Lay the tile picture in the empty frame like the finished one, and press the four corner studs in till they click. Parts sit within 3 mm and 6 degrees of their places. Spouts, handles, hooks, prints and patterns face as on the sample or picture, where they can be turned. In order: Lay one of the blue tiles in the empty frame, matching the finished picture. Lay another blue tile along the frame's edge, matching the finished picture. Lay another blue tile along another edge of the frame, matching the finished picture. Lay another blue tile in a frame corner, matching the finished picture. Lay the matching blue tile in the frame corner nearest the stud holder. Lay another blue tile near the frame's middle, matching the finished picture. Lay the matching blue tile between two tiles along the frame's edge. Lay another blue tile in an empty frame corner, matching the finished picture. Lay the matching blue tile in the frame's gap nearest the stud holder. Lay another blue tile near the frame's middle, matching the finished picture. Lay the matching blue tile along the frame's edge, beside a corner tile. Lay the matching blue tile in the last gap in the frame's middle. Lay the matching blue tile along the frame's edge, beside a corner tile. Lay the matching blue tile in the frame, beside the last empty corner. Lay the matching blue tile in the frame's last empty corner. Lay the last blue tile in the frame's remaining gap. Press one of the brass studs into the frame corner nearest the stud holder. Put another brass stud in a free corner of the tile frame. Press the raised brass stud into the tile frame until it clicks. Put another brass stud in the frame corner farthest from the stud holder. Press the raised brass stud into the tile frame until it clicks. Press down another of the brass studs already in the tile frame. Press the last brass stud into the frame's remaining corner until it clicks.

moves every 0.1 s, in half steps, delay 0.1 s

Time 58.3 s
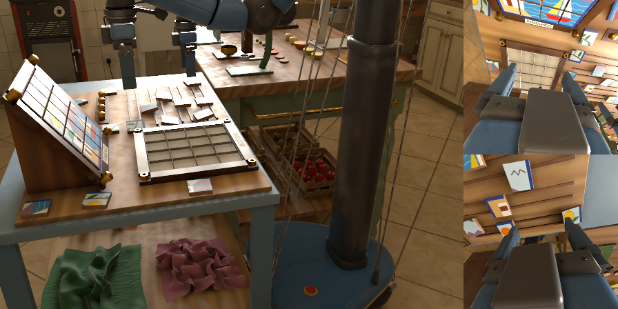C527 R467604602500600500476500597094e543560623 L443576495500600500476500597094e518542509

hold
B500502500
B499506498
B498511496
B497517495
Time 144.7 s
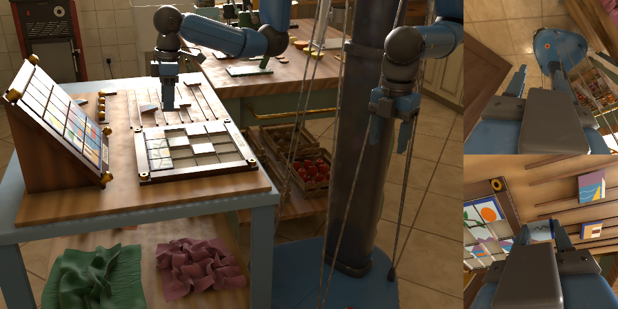C527 R458611535494600500479499598049e528572573 L590612478501600500430500571056e643556538

R523514406500496490500
R515514432
R509510461499500496500
R505506484
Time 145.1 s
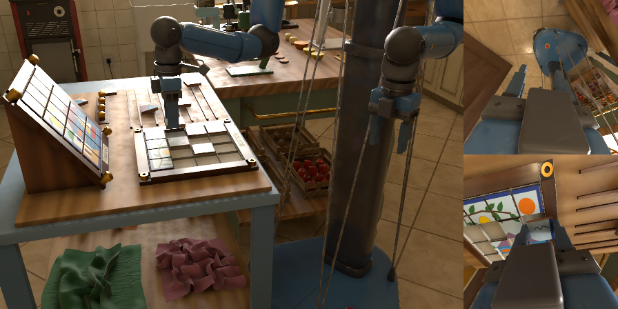C527 R463614517499600500477500597049e523571567 L590612478501600500430500571056e643556538

hold
hold
hold
hold
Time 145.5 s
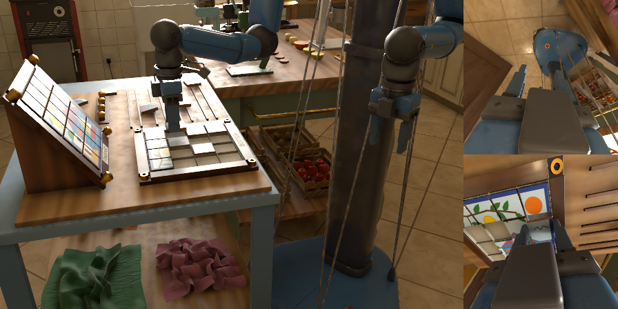C527 R463614516500600500477500597049e523571567 L590612478501600500430500571056e643556538

R499506498
R496514498
R497516500501498502500
R500514500
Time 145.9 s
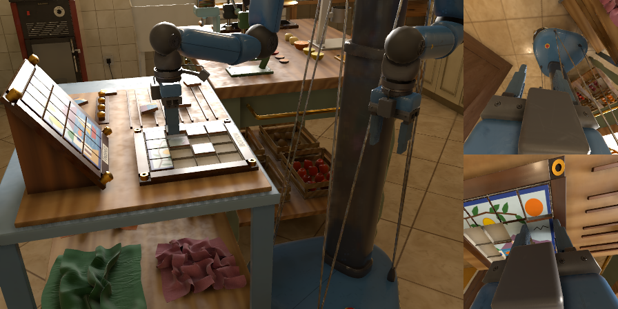C527 R462616516500600500477500597049e522571567 L590612478501600500430500571056e643556538

R502512499
R500506500
R500502500
hold
hold
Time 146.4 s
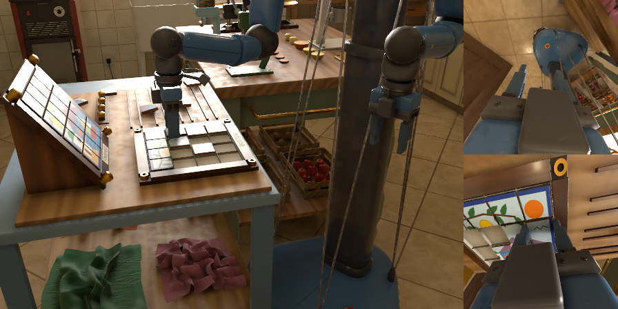C527 R463618516499600500476500597049e523571567 L590612478500600500430500571056e643556538

R500502500500500500510
R500502500500500500507
hold
hold
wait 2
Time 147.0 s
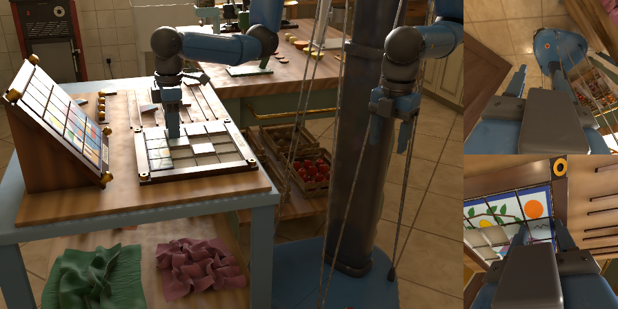C527 R463618516500600500476500597056e523571567 L590612478500600500430500571056e643556538

R500498500
R500490500
R497482502
R493474508
R485472523
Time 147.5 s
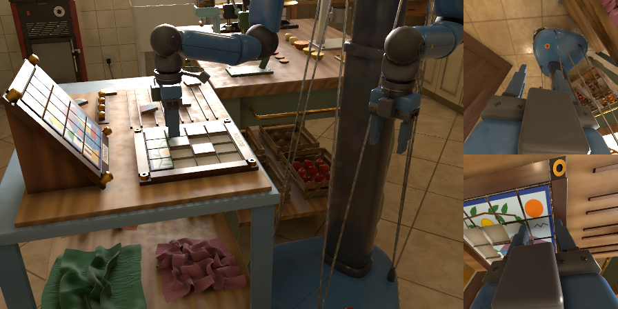C527 R462616516499600500476500597056e522571567 L590612478501600500430500571056e643556538

R470476547
R454486569500498500500
R441496586
R433500594
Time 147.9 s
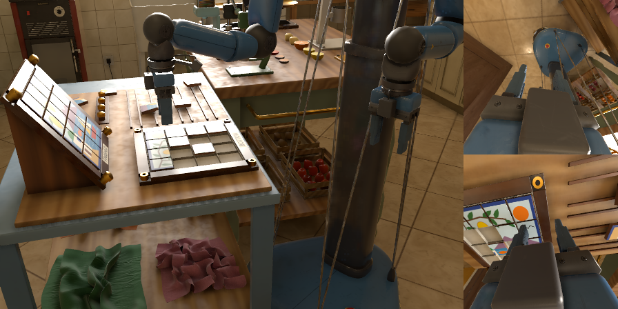C527 R456611525499600500475500597056e521571568 L590612478500600500430500571056e643556538

R431500598500498500500
R432500597
R432500597503498500500
R432500600503498500500
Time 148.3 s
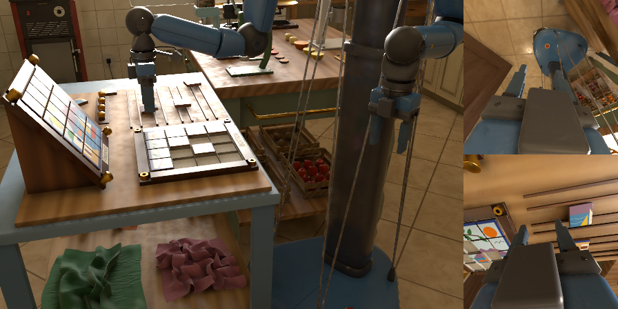C527 R439611549500600499474501597056e513570571 L590612478500600500430500571056e643556538

R430500601
R431500598501498502500
R431498598
R432498600
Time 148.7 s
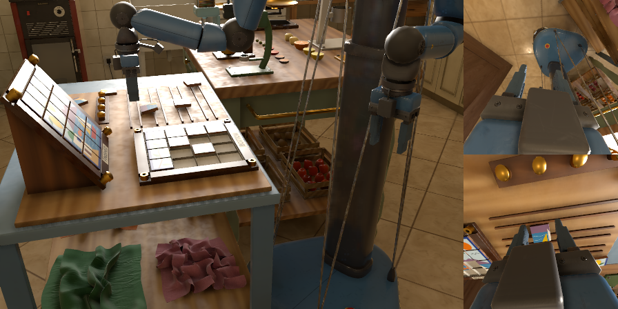C527 R424612571500600499473501596056e501567575 L590612478500600500430500571056e643556538

R429500599502498499500
R431502598
R431502598501498502500
R438506588
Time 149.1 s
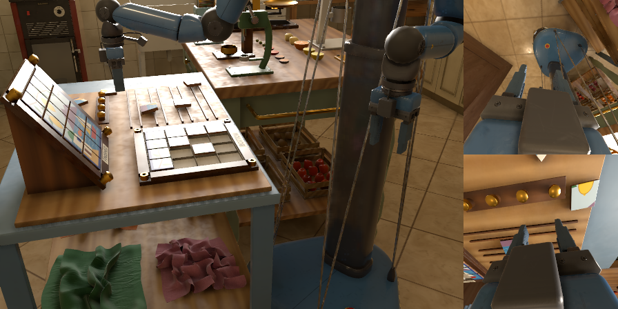C527 R409612593501600499471501596056e486559583 L590612478500600500430500571056e643556538

R449508575501498502500
R462508553
R477508529
R491506512
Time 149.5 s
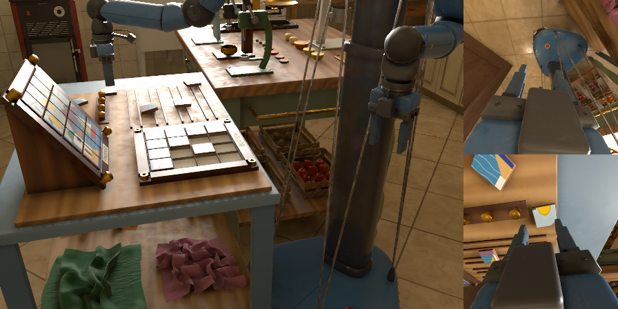C527 R400613607500600499470501596056e477552589 L590612478500600500430500571056e643556538

hold
hold
hold
hold
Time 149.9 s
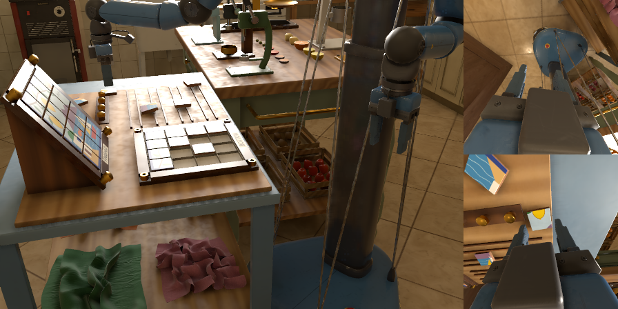C527 R399614609500600500470500596056e476551590 L590612478501600500430500571056e643556538

R497510500500498500500
R496522498
R498528497
R499528498
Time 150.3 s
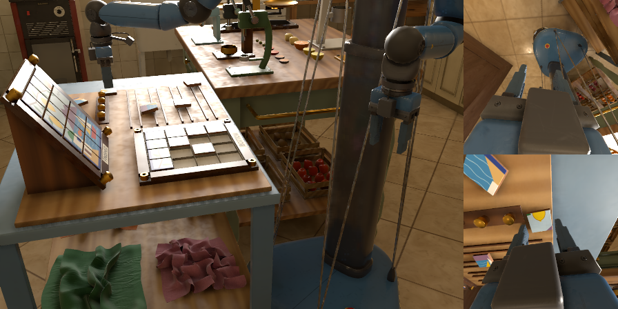C527 R398618608500600500469500595056e475550590 L590612478501600500430500571056e643556538

R499520498
R500512500
hold
hold
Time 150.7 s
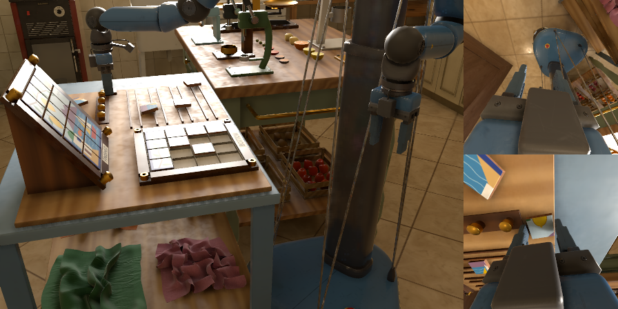C527 R398622608500600500469500595056e475550590 L590612478501600500430500571056e643556538

hold
hold
R500500500500500500490
hold
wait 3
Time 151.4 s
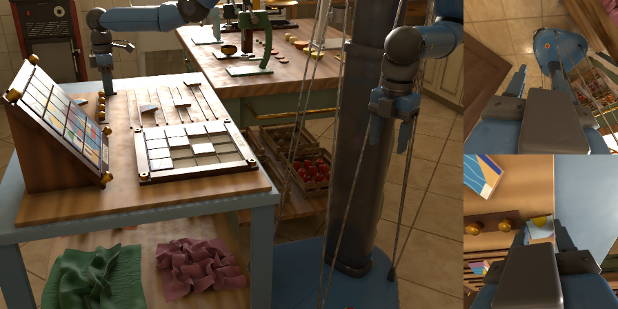C527 R398622608500600500470500595049e475550590 L590612478501600500430500571056e643556538

hold
R500492500500500500496
R500482500
R502468496
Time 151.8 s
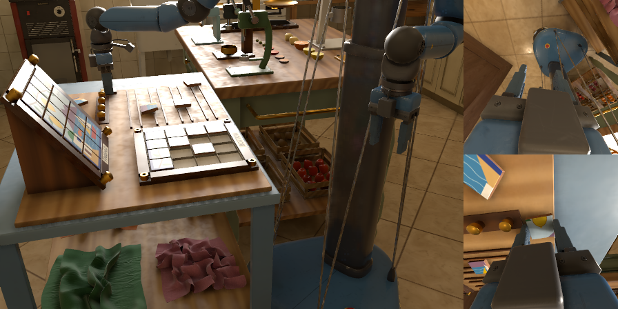C527 R398620608500600500470500595049e475550590 L590612478501600500430500571056e643556538

R506456491
R517456475
R530464453
R543478431500502500500
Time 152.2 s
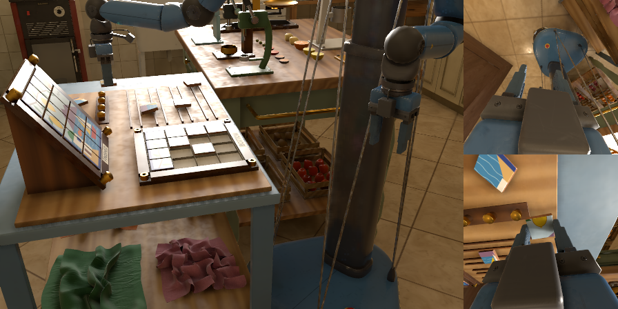C527 R400612604500600500470500595049e478553588 L590612478501600500430500571056e643556538

R553490411
R561498400499502498500
R562500399499502498500
R564502398
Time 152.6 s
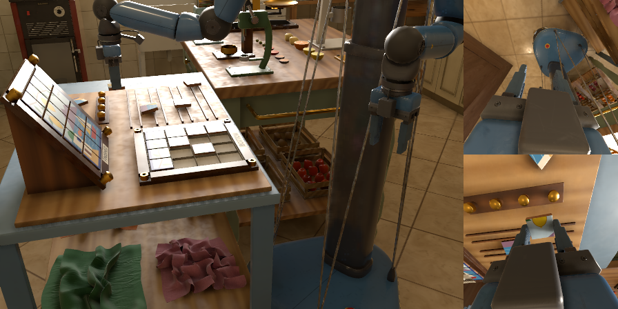C527 R414610582500600500471500596049e493563578 L590612478501600500430500571056e643556537

R562502399
R564500398499502498500
R564500398
R561502398500502500500
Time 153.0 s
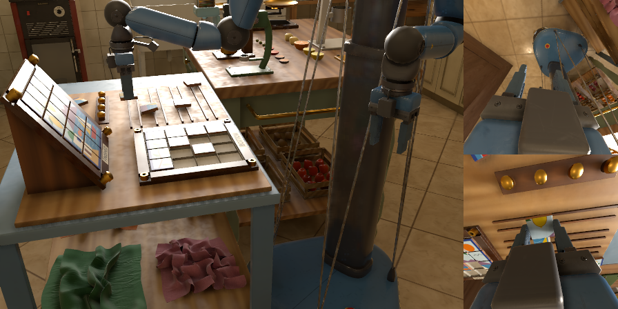C527 R428610559500600500472500596049e505568571 L590612478501600500430500571056e643556537

R561502398
R564500398499502498500
R564500398
R561500398497502500500
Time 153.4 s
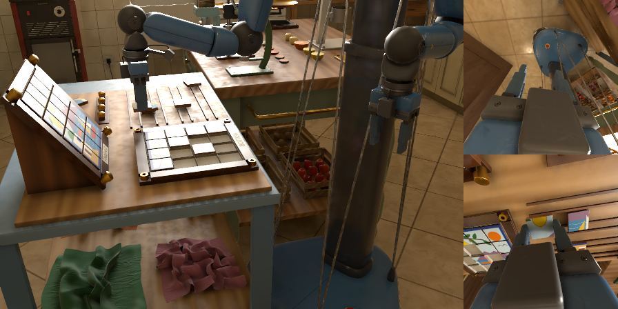C527 R440610540500600501473499596049e512570568 L590612478501600500430500571056e643556537

R561500398
R561500398499502498500
R563502396
R562504395500502500500
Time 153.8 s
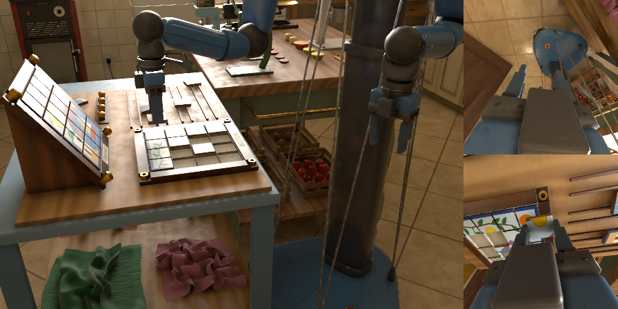C527 R456610515500600501475499597049e517570563 L590612478501600500430500571056e643556538

R561506398498502501500
R556510407497502500500
R546516421
R534516442
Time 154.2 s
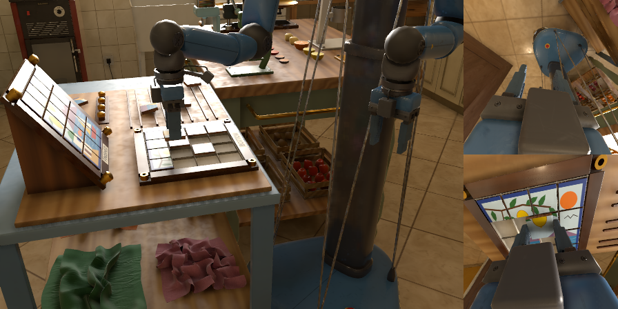C527 R468612495500600500476500597049e517569556 L590612478501600500430500571056e643556538

R519512466
R507508485
R501504494
hold
